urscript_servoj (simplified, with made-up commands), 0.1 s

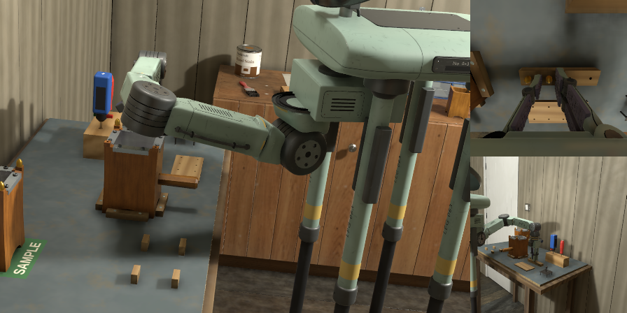R joints -15 106 86 118 74 86 -88, 522 -305 57, 0 0 -100, -26 -97 0, 24. Torso joints 618. Base. Camera 743 1423 816, -24 -89 -39, -97 21 10
servoj([-0.2572, 1.8448, 1.4981, 2.0521, 1.2960, 1.5072, -1.5349])
rq_move(204)
set_torso([0.618])
set_base([0.000, 0.000, 0.0000])

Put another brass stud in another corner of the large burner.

servoj([-0.2570, 1.8413, 1.5040, 2.0546, 1.3023, 1.5026, -1.5361])
set_base([0.000, 0.000, -0.0001])
